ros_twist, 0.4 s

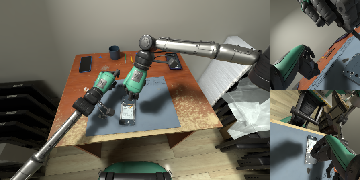R 429 -5 843, 11 7 -99, -90 42 -7, 0, tips 13 38 124, 21 48 122, 4 54 123, -9 33 67, -19 34 62. L 548 95 824, 73 -26 -63, -52 38 -76, 10, tips 17 -29 107, 18 -65 108, 6 -43 74, -10 -40 66, -21 -40 60. Base. Head 0 44. Camera 148 0 1258, 60 0 -80, 0 -100 0

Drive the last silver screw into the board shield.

right_twist: {linear: {x: -0.003, y: 0.003, z: -0.003}, angular: {x: -0.01, y: 0.01, z: -0.54}}
right_gripper: {position: 0.000}
right_thumb: {thumb_x: 0.000, thumb_y: 0.000, thumb_z: 0.000}
right_index: {index_x: 0.000, index_y: 0.000, index_z: 0.000}
right_middle: {middle_x: 0.000, middle_y: 0.000, middle_z: 0.000}
right_ring: {ring_x: 0.000, ring_y: 0.000, ring_z: 0.000}
right_little: {little_x: 0.000, little_y: 0.000, little_z: 0.000}
left_twist: {linear: {x: 0.000, y: 0.000, z: 0.000}, angular: {x: 0.00, y: 0.00, z: 0.00}}
left_gripper: {position: 0.010}
left_thumb: {thumb_x: 0.000, thumb_y: 0.000, thumb_z: 0.000}
left_index: {index_x: 0.000, index_y: 0.000, index_z: 0.000}
left_middle: {middle_x: 0.000, middle_y: 0.000, middle_z: 0.000}
left_ring: {ring_x: 0.000, ring_y: 0.000, ring_z: 0.000}
left_little: {little_x: 0.000, little_y: 0.000, little_z: 0.000}
cmd_vel: {linear: {x: 0.000, y: 0.000}, angular: {z: 0.000}}
head: {pan: 0.00, tilt: 0.00}
